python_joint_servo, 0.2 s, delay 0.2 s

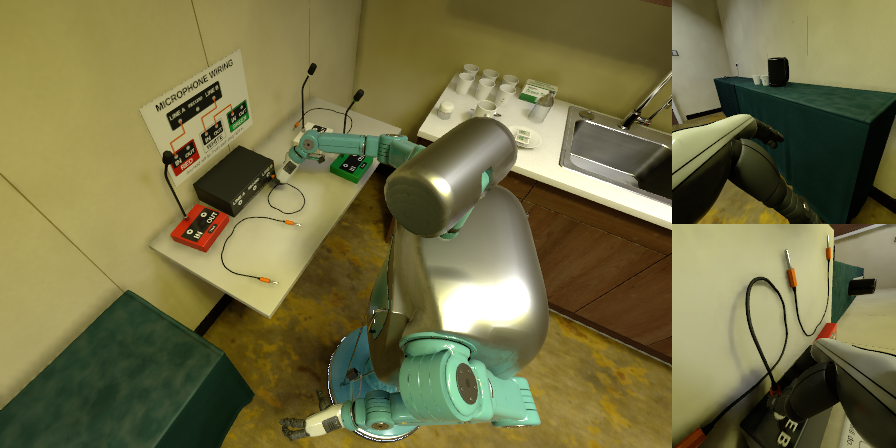R joints 27 58 -22 78 80 -48 -99, 549 -486 50, 56 -38 -74, 28 92 -26, 3, tips 16 33 124, 16 57 126, 6 45 62. L joints -45 -9 5 126 -14 -16 63, 285 248 -26, 56 -32 -76, -63 -77 -14, 96, tips 15 12 123, 21 -106 124, 4 -106 125. Torso joints 316. Base. Camera 233 378 960, 5 -60 -80, -99 -16 6
right.servo_j([0.471, 1.017, -0.381, 1.369, 1.395, -0.830, -1.724])
right.gripper.move(0.003)
right.move_thumb(0.016, 0.033, 0.124)
right.move_index(0.016, 0.057, 0.126)
right.move_middle(0.006, 0.045, 0.062)
left.servo_j([-0.780, -0.157, 0.090, 2.191, -0.253, -0.275, 1.093])
left.gripper.move(0.096)
left.move_thumb(0.015, 0.012, 0.123)
left.move_index(0.021, -0.106, 0.124)
left.move_middle(0.004, -0.106, 0.125)
torso.move(0.316)
base.move(0.000, 0.000, 0.000)

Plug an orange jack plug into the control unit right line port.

right.servo_j([0.511, 0.998, -0.393, 1.334, 1.386, -0.856, -1.711])
right.gripper.move(0.000)
right.move_thumb(0.017, 0.048, 0.120)
right.move_index(0.018, 0.043, 0.121)
right.move_middle(0.006, 0.045, 0.063)
